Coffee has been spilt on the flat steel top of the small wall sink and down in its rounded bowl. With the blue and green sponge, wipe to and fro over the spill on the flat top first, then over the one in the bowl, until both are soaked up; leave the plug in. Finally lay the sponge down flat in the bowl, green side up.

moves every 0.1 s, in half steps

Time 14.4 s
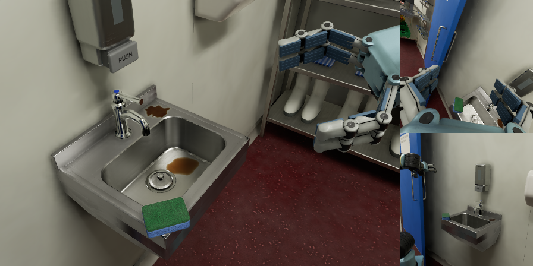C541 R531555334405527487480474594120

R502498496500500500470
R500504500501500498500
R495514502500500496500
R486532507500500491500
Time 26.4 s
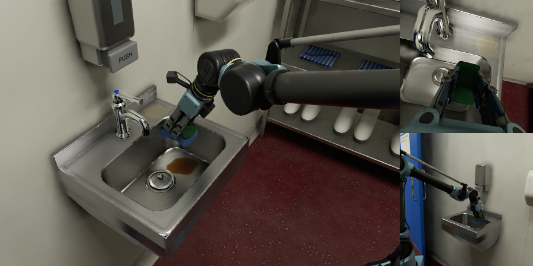C541 R489646430460588526555500584041

hold
hold
R500506500
R499520502
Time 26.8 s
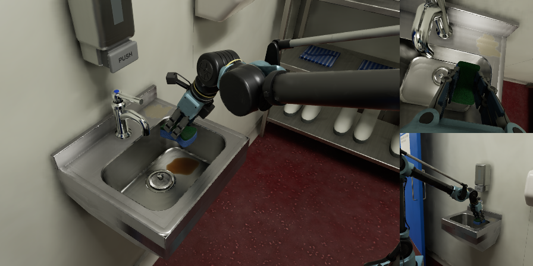C541 R489648430461588526555500584041

R498540505
R497558507
R496570509
R497576512
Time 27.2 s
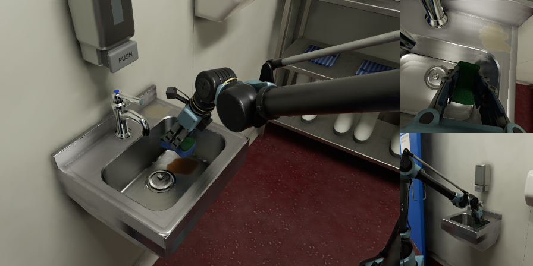C541 R488662432460588526555500584041

R497576512
R499568508
R498552504
R500534500
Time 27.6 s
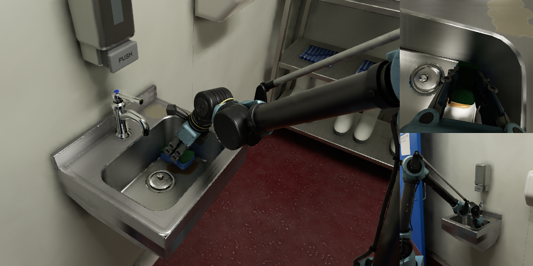C541 R487676434460588526555500584041

R510516493
R519504487
R531502479
R537500475
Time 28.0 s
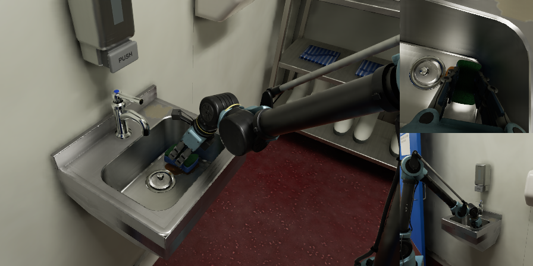C541 R492677431460588526555500584041

R535498476
R523500482
R501500492
R479500502
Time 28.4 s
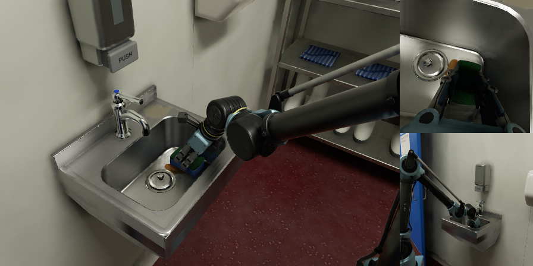C541 R494677429460588526555500584041

R459500508
R447500511
R451500511
R464498506
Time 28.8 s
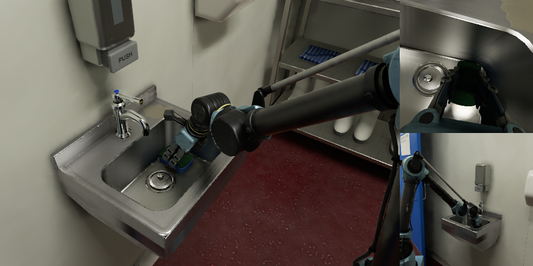C541 R485677431461588526555500584041

R488498493
R507500479
R523500462
R531498455
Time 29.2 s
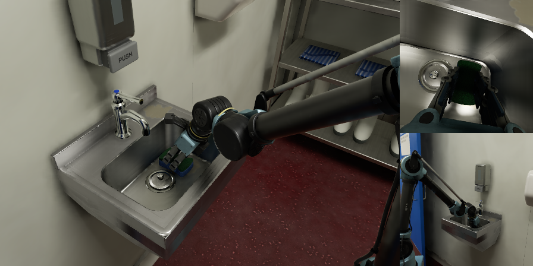C541 R488677426461588526555500584041

R529498458
R520500470
R501500487
R483498503
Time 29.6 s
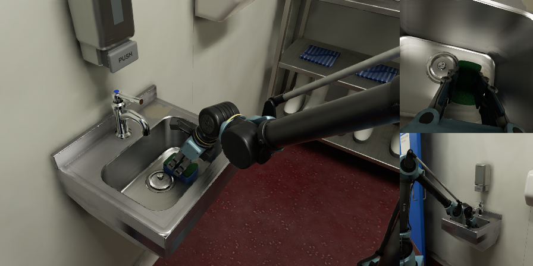C541 R490677422460588526555500584041

R464500517
R455500524
R457500523
R471498516
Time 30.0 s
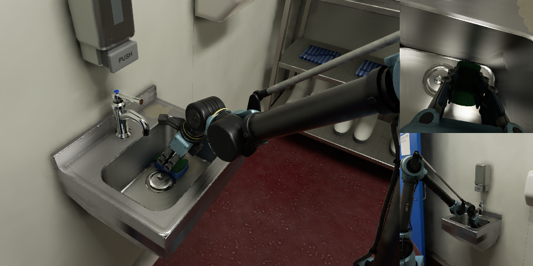C541 R482677426461588526555500584041

R500498509
R526496505
R539494502
R539494502
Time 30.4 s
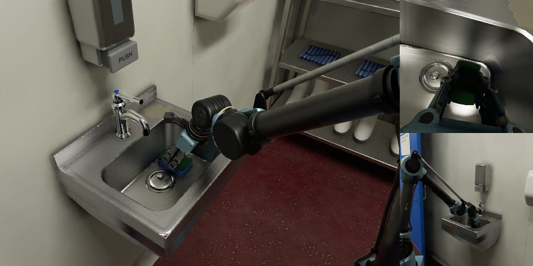C541 R486676427460588525555500584041

R524496500
R509496500
hold
hold
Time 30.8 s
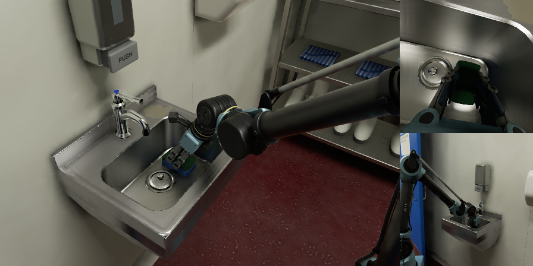C541 R489676427460588526555500584041

R501498498500500500533
hold
hold
hold
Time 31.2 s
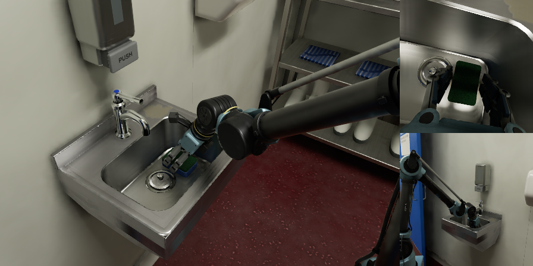C541 R489676427460588526554500584074

R501494498
R502484496
R503472497
R507452494
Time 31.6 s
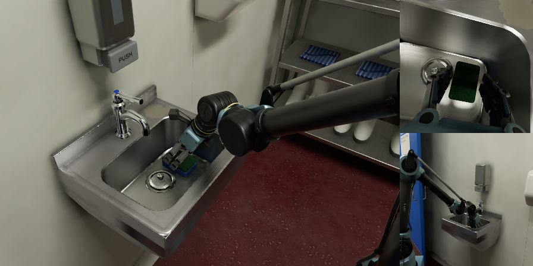C541 R490672427460588525554500584074

R510432491
R519420482
R526416476
R531412470
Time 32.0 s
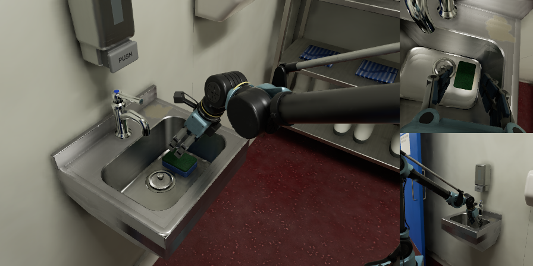C541 R493658424461588525555500584074

R534410467502500501526
R534416467
R531426470
R522446479500500500500
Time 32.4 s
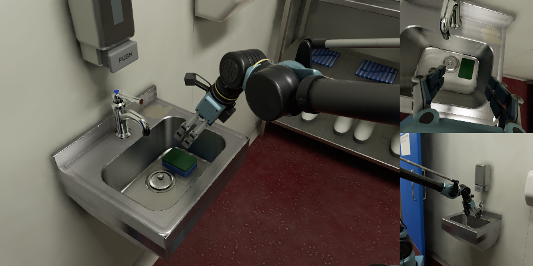C541 R501638417460588526555500584100

R515468487
R507484494
hold
hold
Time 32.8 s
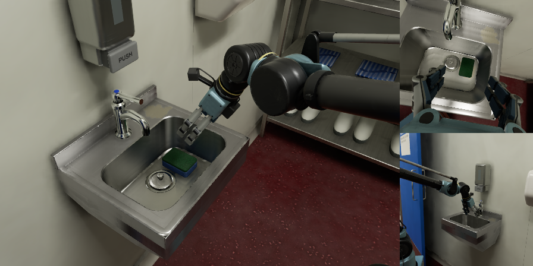C541 R502636416461588525555500584100

hold
hold
hold
hold
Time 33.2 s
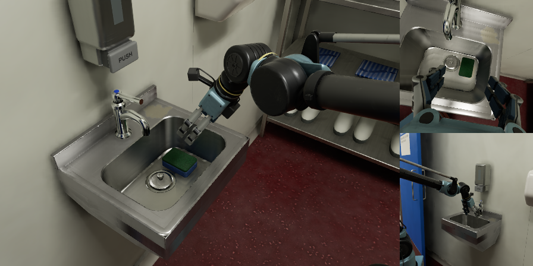C541 R502636416460588526555500584100

hold
hold
hold
hold
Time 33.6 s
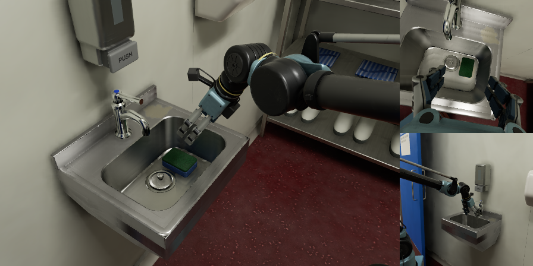C541 R502636416460588526555500584100

hold
hold
hold
hold
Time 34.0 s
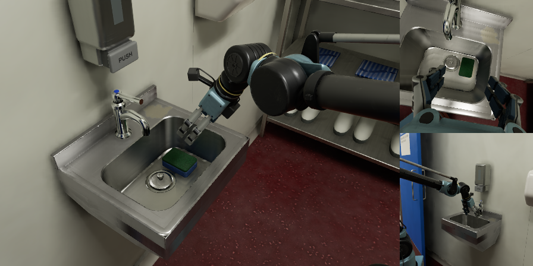C541 R502636416460588526555500584100

done
